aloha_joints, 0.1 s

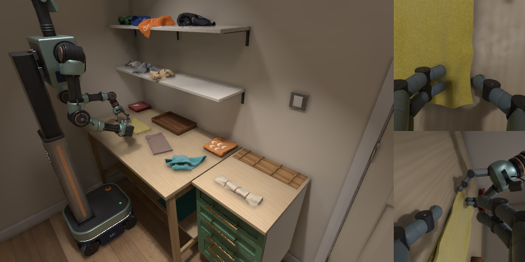R joints -16 2 76 84 -69 -102, 329 -40 76, 24 92 -30, 31 22 92, 44, tips 0 -31 146, 12 31 147, -12 30 147. L joints -6 -8 87 11 -72 -7, 416 117 32, 17 -31 -94, -98 3 -18, 35, tips 0 27 146, 12 -25 147, -12 -25 147. Torso joints 878. Base. Camera -255 -1495 816, 60 65 -48, 72 -69 -3
[-0.100, -0.132, 1.520, 0.196, -1.257, -0.127, 0.28, 0.000, 0.027, 0.146, 0.012, -0.025, 0.147, -0.012, -0.025, 0.147, -0.273, 0.042, 1.321, 1.461, -1.210, -1.782, 0.35, 0.000, -0.031, 0.146, 0.012, 0.031, 0.147, -0.012, 0.030, 0.147, 0.878, 0.000, 0.000, 0.000]

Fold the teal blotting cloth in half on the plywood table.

[-0.115, -0.134, 1.555, 0.198, -1.278, -0.125, 0.33, 0.000, 0.030, 0.146, 0.012, -0.029, 0.147, -0.012, -0.029, 0.147, -0.273, 0.042, 1.321, 1.461, -1.209, -1.782, 0.35, 0.000, -0.031, 0.146, 0.012, 0.030, 0.147, -0.012, 0.030, 0.147, 0.878, 0.000, 0.000, 0.000]
